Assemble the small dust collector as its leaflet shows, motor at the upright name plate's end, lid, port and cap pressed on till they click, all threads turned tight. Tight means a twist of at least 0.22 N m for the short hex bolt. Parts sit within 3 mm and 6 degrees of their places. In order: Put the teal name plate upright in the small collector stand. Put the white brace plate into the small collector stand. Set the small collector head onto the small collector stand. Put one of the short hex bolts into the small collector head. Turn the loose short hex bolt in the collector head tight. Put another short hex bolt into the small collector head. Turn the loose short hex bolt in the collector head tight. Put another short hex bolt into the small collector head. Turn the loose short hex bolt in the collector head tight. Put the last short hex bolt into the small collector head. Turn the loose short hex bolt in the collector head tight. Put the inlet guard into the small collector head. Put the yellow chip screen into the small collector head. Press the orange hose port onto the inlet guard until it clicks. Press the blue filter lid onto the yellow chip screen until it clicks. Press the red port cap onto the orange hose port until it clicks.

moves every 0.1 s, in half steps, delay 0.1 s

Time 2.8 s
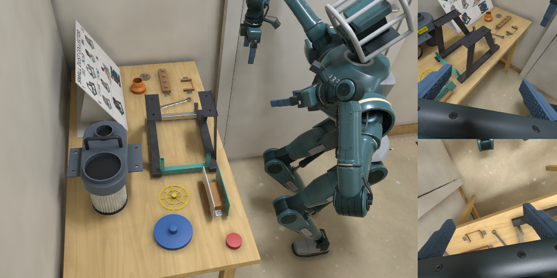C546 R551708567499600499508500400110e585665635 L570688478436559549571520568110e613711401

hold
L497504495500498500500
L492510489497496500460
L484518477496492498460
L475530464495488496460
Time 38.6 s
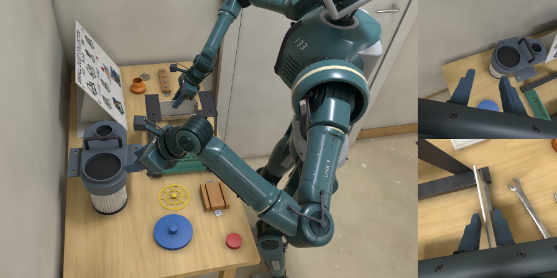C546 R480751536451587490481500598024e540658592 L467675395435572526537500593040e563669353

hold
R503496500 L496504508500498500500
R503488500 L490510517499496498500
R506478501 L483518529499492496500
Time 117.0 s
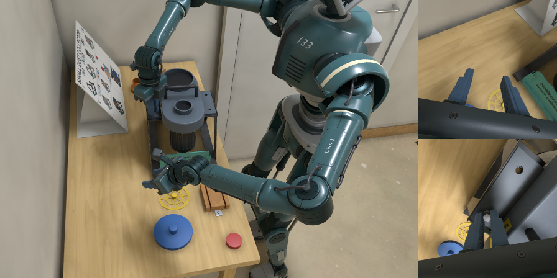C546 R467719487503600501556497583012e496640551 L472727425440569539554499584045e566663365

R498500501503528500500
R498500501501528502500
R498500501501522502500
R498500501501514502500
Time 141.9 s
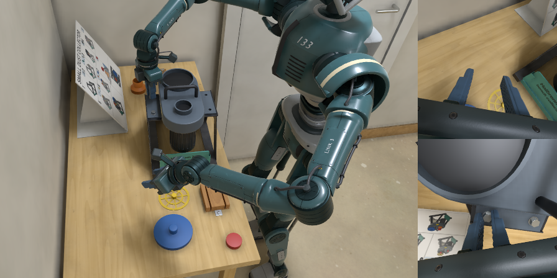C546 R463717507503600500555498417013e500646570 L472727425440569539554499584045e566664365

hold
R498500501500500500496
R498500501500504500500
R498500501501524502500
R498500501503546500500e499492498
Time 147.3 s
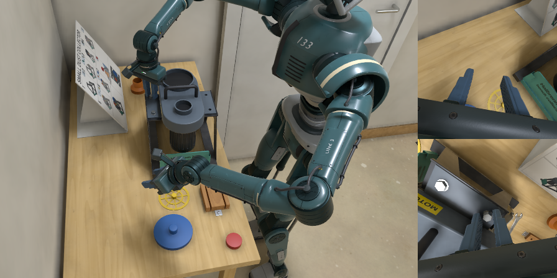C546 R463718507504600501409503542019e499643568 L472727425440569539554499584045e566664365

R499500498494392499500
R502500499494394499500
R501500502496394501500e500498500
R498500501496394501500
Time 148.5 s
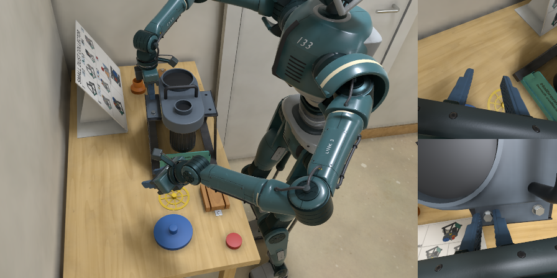C546 R463718507503600500537499407019e500645569 L472727425440569539554499584045e566664365

R500500500499468498500
R500500500500488500500
hold
hold
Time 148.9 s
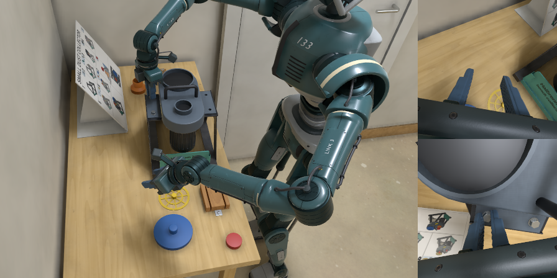C546 R463718507503600500556498417012e500645569 L472727425440569539554499584045e566664365

R500500500500502500496
R498500501500506500500
R498500501501522502500
R498500501503546500500
R498500501503574500500
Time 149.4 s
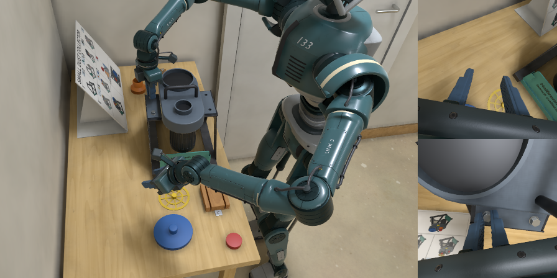C546 R463718507503600500550499413012e500645569 L472727425440569539554499584045e566664365

R498500501506596501500
R498500501506606501500e498492497
R498500501506606501500
R500500503506608501500
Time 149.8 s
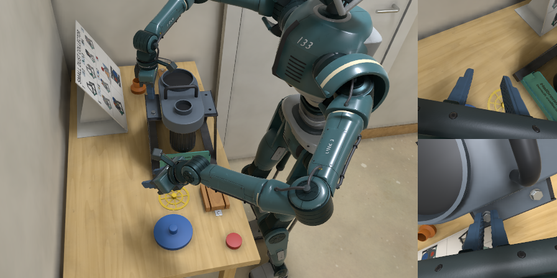C546 R463718507504600500487501401012e500645569 L472727425440569539554499584045e566664365

R500500503506606501500
R500500503506606501500
R500500503506606501500e499492498
R500500503506606501500
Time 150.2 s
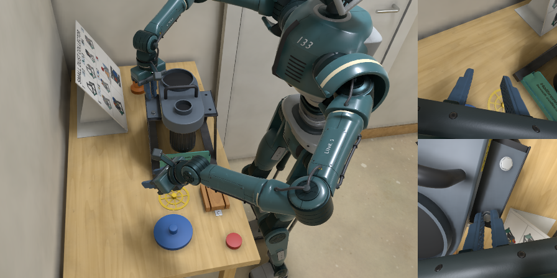C546 R463718507504600500419503441012e500645569 L472727425440569539554499584045e566664365

R501500502506608501500
R501500502506606501500
R501500502506606501500
R501500502506606501500e499492496 Le499500498
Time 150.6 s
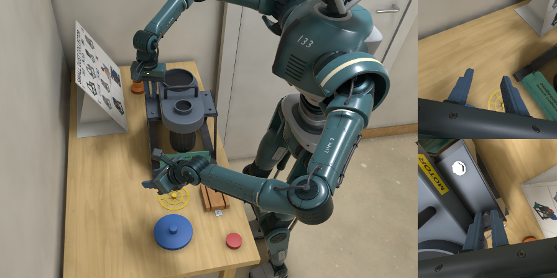C546 R463718507504600500402503518012e500644569 L472727425440569539554499584045e566664365

R501500502504606499500
R501500502504606499500
R501500502504606499500
R501502502506606501500
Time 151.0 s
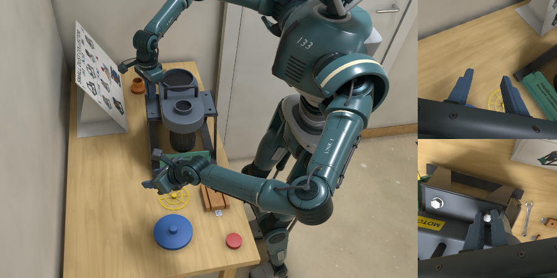C546 R463718507504600500445502584012e500643569 L472727425440569539554499584045e566664365

R501502502507606500500e499490496
R501502502507606500500
R501500502504606499500
R501500502504608499500
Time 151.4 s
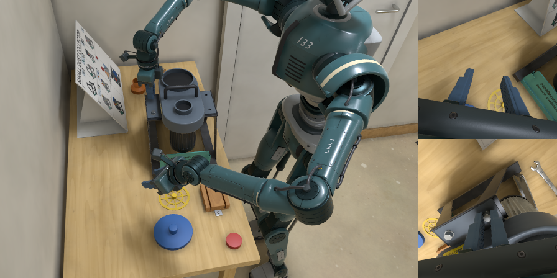C546 R463718507504600500512500599012e499641568 L472727425440569539554499584045e566664365

R501500502506606501500
R501502502507606500500
R501502502504604499500e498490494
R501502502504584499500
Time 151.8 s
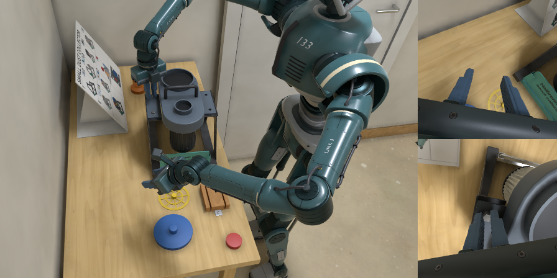C546 R463718507503600500585498552012e499641568 L472727425440569539554499584045e566664365

R501500502504560499510
R501500502502532499507
R499500498500510500500
R499500498
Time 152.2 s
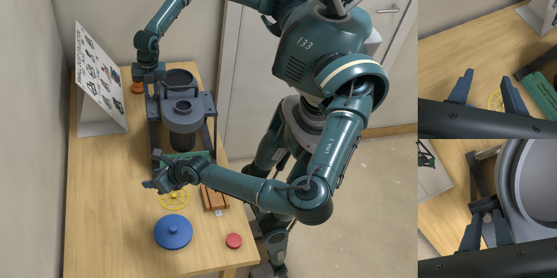C546 R463718507503600500600497508019e499639568 L472727425440569539554499584045e566664365

hold
hold
R500498500500478500500
R500498500497452500500
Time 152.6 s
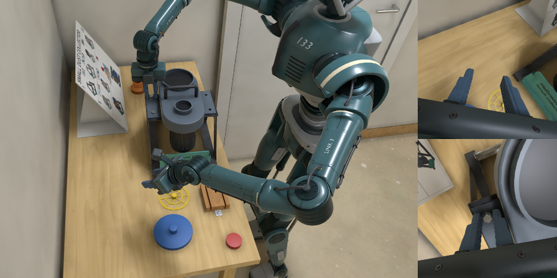C546 R463718507503600500600497507019e499640568 L472727425440569539554499584045e566664365

R500500500497424500500
R500502500496404501500
R500502500494396499500
R500500500496394498500
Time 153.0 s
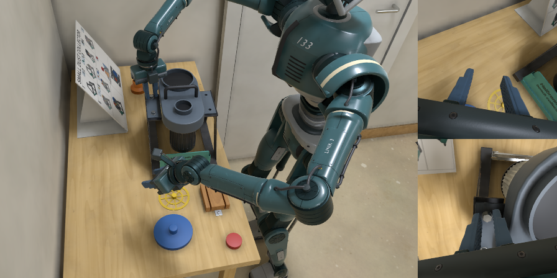C546 R463718507503600500583497556019e499641568 L472727425440569539554499584045e566664365

R500498500497394500500
R500500500496394501500e500498500
R500500500494392499500
R500500500494394499500
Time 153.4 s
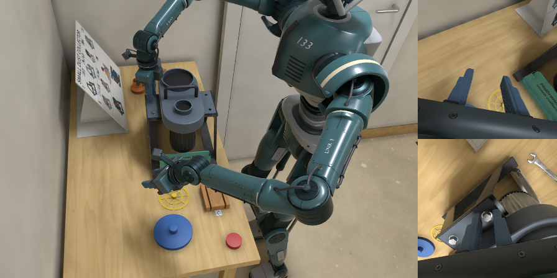C546 R463718507504600500517499599019e499642568 L472727425440569539554499584045e566663365

R500502500494394499500
R500500500494394499500
R500500500497394500500
R500500500496394501500
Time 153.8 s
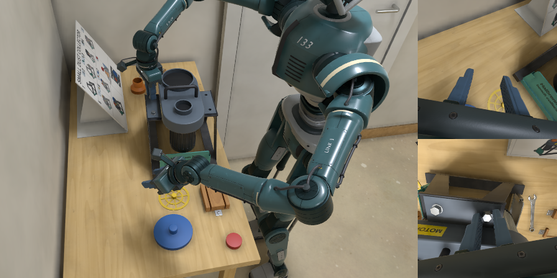C546 R463718507504600500449502586019e499643569 L472727425440569539554499584045e566663365

R500500500494394499500e501500502
R500500500496394498500
R500500500497394500500
R500500500494394499500
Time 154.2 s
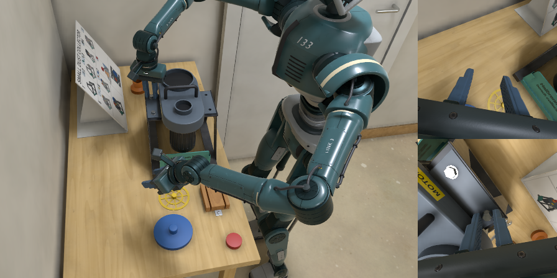C546 R463718507504600501401504512019e499644568 L472727426440569539554499584045e566664365

R500500500494394499500
R500500500496394501500e498500501
R500500500497394500500
R500500500496394498500
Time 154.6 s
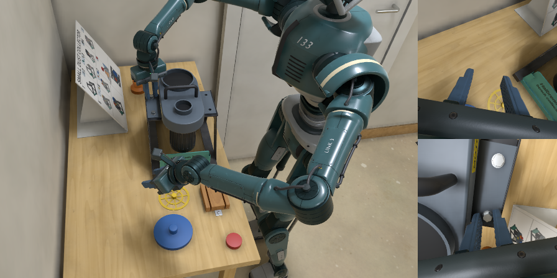C546 R463718507503600501422503437019e500645569 L472727425440569539554499584045e566663365

R500500500494394499500
R498500501494394499500
R500500500496394498500e499496498
R499500498497398500500
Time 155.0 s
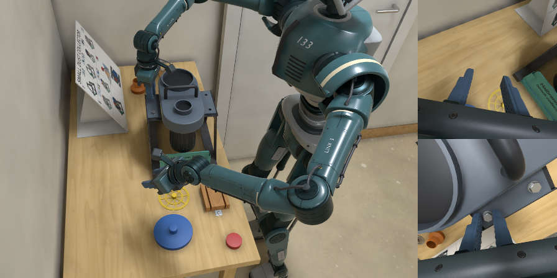C546 R463718507503600500491501400019e500646569 L472727425440569539554499584045e566663365

R499500498497416500500
R502500499497440500490
R501500502497468500500
R500500500500490500500
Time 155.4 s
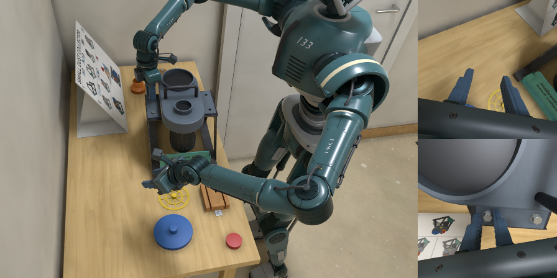C546 R463718507503600501548499412019e500645569 L472727425440569539554499584045e566663365

hold
R498500501500500500500
R498500501500500500496
R498500501500504500500
R498500501501522502500
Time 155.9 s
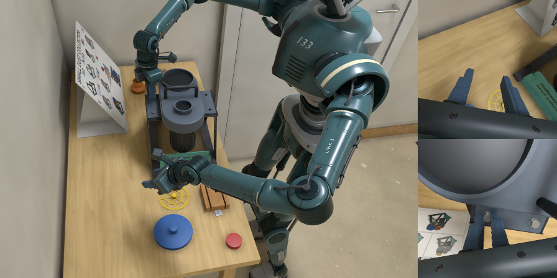C546 R463718507503600500556498417012e500645569 L472727425440569539554499584045e566663365

R498500501503546500500
R498500501503574500500
R498500501504596502500
R498500501506606501500e499492498
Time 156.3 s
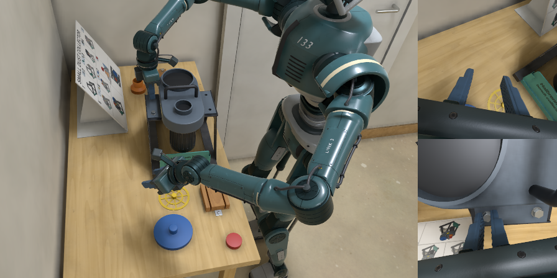C546 R463718507503600500526499403012e500646569 L472727425440569539554499584045e566663365

R498500501506608501500
R500500503506606501500
R500500503506606501500
R500500503506606501500
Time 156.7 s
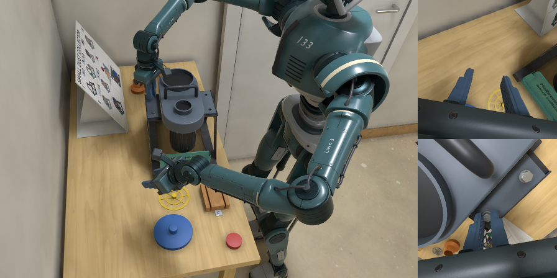C546 R463718507503600500449502414012e500645569 L472727425440569539554499584045e566663365

R500500503506608501500e499494498
R500500503506608501500
R501500502506606501500
R501500502506606501500
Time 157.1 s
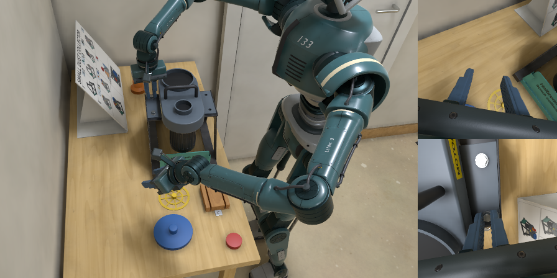C546 R463718507504600500403503478012e500644569 L472727425440569539554499584045e565663365

R501500502504606499500e499492496 Le499500498
R501500502504606499500
R501500502507606500500
R501500502507608500500
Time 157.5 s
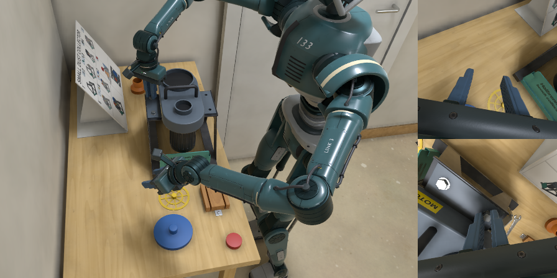C546 R463718507504600500416503555012e499643569 L472728425440569539554499584045e565663365

R501500502506608501500
R501500502504606502500
R501500502504606499500
R501502502504606499500e498488494
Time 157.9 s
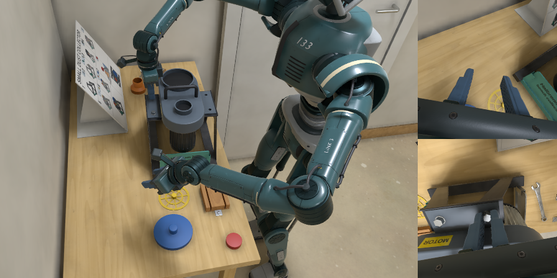C546 R463718507503600500482501598012e499643569 L472727425440569539554499584045e565663365

R501502502506608501500
R501502502506606501500
R501502502506606498500
R501502502506606498500
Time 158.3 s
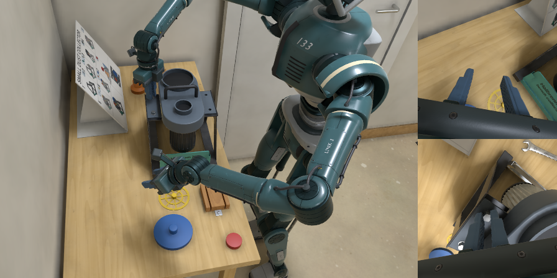C546 R463718507503600499558499581012e499641568 L472727425440569539554499584045e565663365

R501502502504602499500
R501502502504584499500
R501500502504560499510
R501500502503532500507
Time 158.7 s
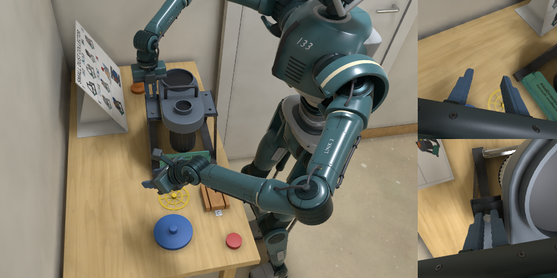C546 R463718507503600499598497521012e499640568 L472727425440569539554499584045e565663365

hold
hold
hold
R499500498
hold
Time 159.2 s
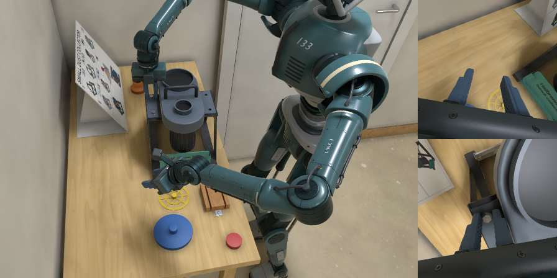C546 R463718507503600500600497507019e499640568 L472727425440569539554499584045e565663365

hold
R500500500499478498500
R500500500497452500500
R500500500497426500500
R500500500497406500500
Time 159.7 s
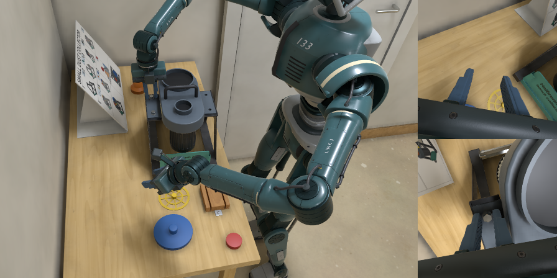C546 R463718507503600500597497524019e499641568 L472727425440569539554499584045e565663365

R500500500496396501500e499498498
R500500500494392499500
R500500500494392499500
R500500500497394500500
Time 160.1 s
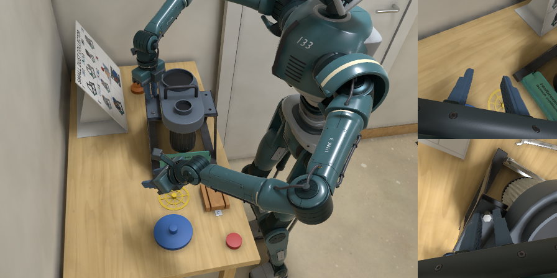C546 R463718507504600500554498584019e499641568 L472727425440569539554499584045e565663365

R500500500497396500500
R500500500494394499500
R501500502494394499500
R501500502494394499500
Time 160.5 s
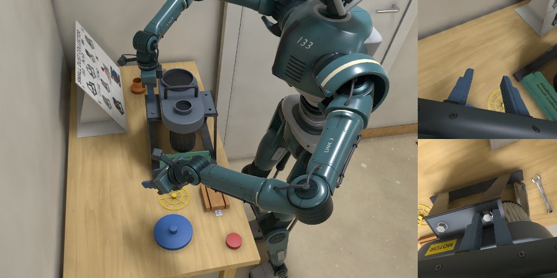C546 R463718507504600500477501597019e499643568 L472727425440569539554499584045e565663365

R500500500494394499500e500502500
R499500498496394501500
R499500498496394501500
R500500500496394498500
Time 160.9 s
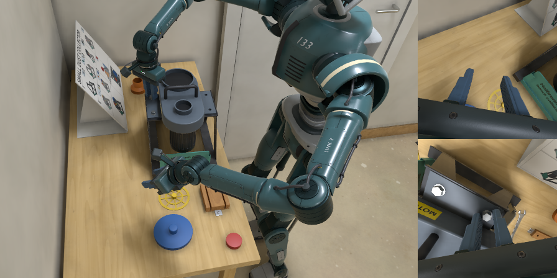C546 R463718507504600500414503551019e499644569 L472727425440569539554499584045e565663365

R501500502496392498500
R500500500496394501500e500500500
R500500500496394501500
R500500500496394498500
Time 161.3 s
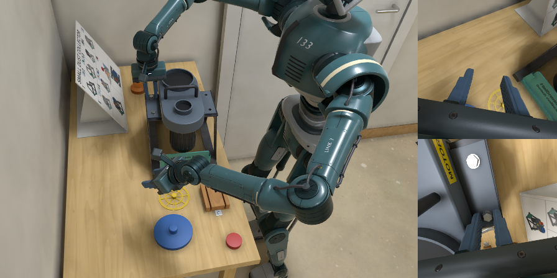C546 R463718507504600501404504473019e500644569 L472727425440569539554499584045e565663365

R500500500496394498500
R499500498494394499500e498498501
R500500500494394499500
R500500500496394501500
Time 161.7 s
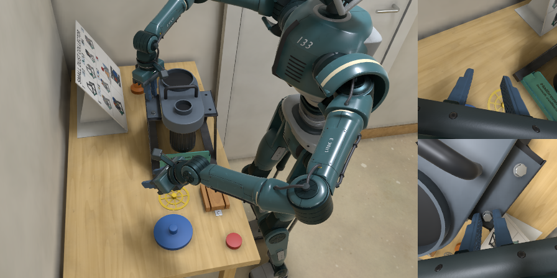C546 R463718507503600501444502417019e500645569 L472727425440569539554499584045e565663365

R500500500496392501500
R500500500496398498500
R500500500497418500500
R500500500497440500490
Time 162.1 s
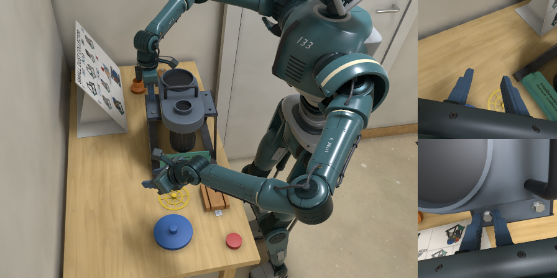C546 R463718507503600500530499405019e500646569 L472727425440569539554499584045e565663365

R500500500500468500500
R500500500500490500500
hold
hold
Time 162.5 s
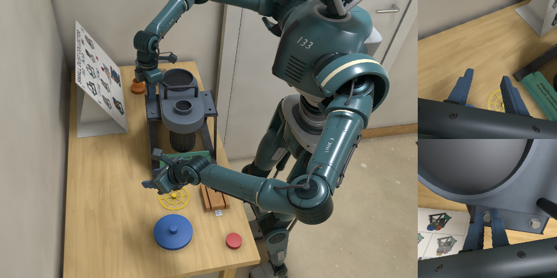C546 R463718507503600500556499417012e500646569 L472727425440569539554499584045e565663365

R498500501500500500496
R498500501500504500500
R498500501501524502500
R498500501503548500500e499492498
R498500501503574500500
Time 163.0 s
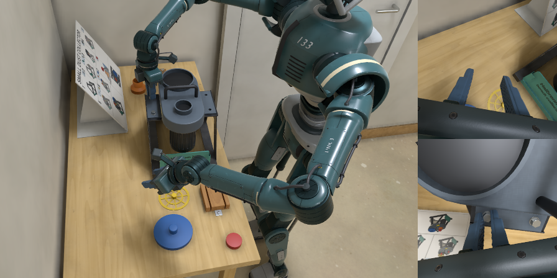C546 R463718507503600500550499413012e500646570 L472727425440569539554499584045e565663365

R498500501506594501500
R498500501506606501500
R498502501506608501500
R498502501506608501500e499494498
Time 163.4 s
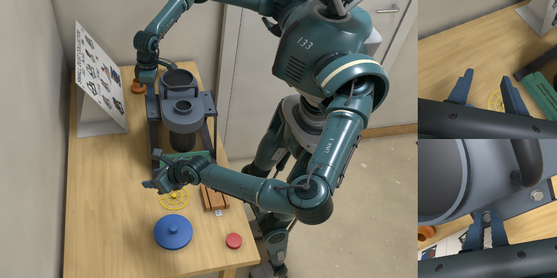C546 R463718507503600500487501401012e500645569 L472727425440569539554499584045e565663365

R500502503506606501500
R500502503506606501500
R500502503506608501500
R500502503506606501500
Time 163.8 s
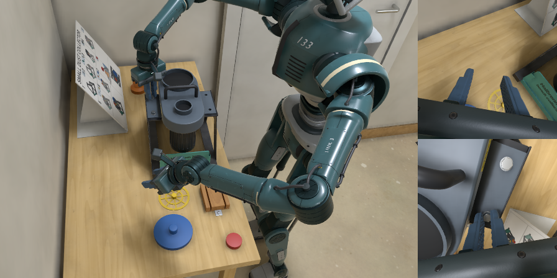C546 R463718507503600500419503441012e499645569 L472727425440569539554499584045e565663365

R500502503506606501500e499494498
R500502503506608501500 Le504506499
R501502502506606501500
R501502502504606499500e499494498 Le502502499
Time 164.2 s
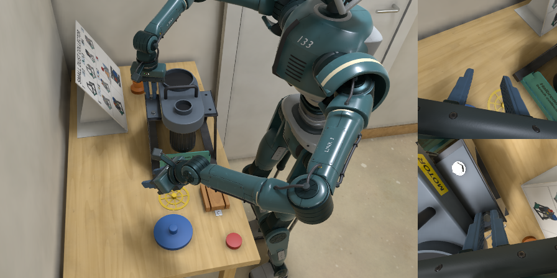C546 R463718507503600500400503508012e499644569 L472727425440569539554499584045e565663365

R501502502504606499500
R501502502506606501500
R501502502507606500500
R501502502504606499500
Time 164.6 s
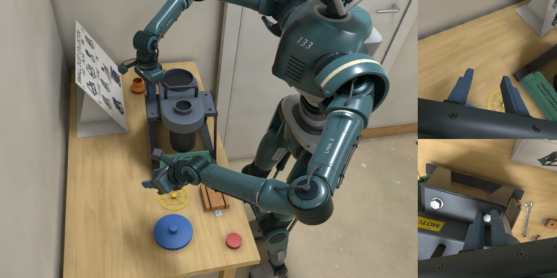C546 R463718507503600500445502583012e499643569 L472727425440569539554499584045e566663365

R501502502504608499500
R501502502506606501500e499488496
R501502502506608501500
R501502502504606499500
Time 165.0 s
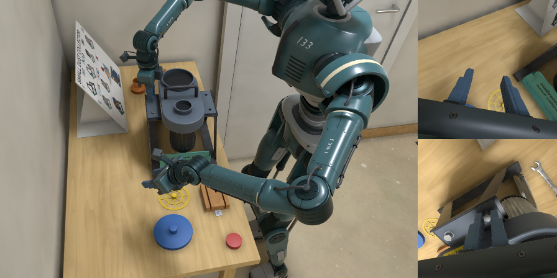C546 R463718507503600500522500598012e499642568 L472727425440569539554499584045e566664365

R501502502504606499500
R501502502506608498500
R501502502506602498500
R501502502504584499500
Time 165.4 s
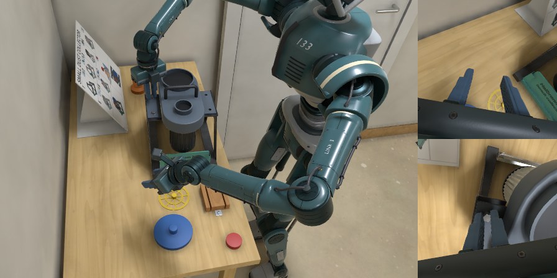C546 R463718507503600499586498552012e499641568 L472727425440569539554499584045e566664365

R500500500503560500510
R500500500503532500507
hold
hold
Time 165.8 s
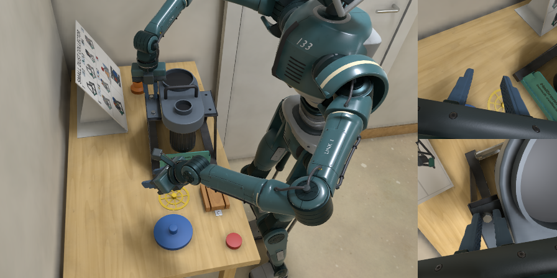C546 R463718507503600500600497507019e499641568 L472727425440569539554499584045e566664365

hold
hold
R500500500499478498500
R500500500497452500500
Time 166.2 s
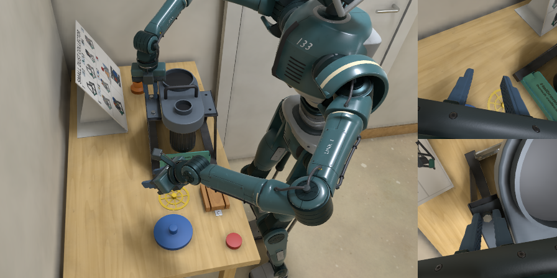C546 R463718507503600500600497509019e499640568 L472727425440569539554499584045e566664365

R500500500497426500500
R500500500497404500500e500500500
R500500500494394499500
R500500500494394499500
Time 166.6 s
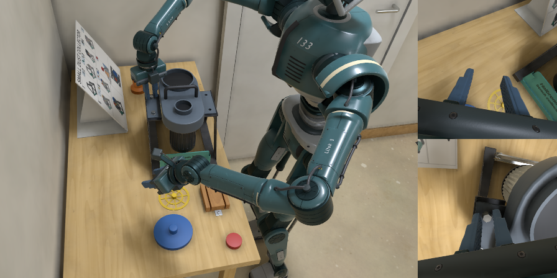C546 R463718507504600500576497565019e499641568 L472727425440569539554499584045e566664365

R501502502496396501500
R500500500496396501500
R500500500496394498500
R500500500496394498500e500500500
